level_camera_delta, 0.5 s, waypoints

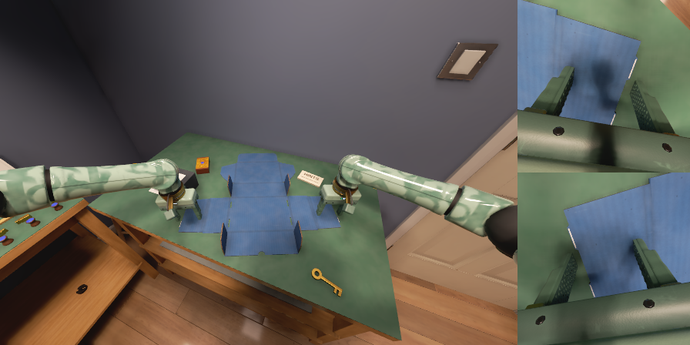R 256 527 365, -6 100 0, -100 -6 -3, 67. L -248 527 345, 7 100 0, -100 7 -4, 67. Base. Camera 542, 0 68 74, 100 0 0

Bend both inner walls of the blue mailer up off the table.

R488491500500499504499 L512491501500500496499 B500500500
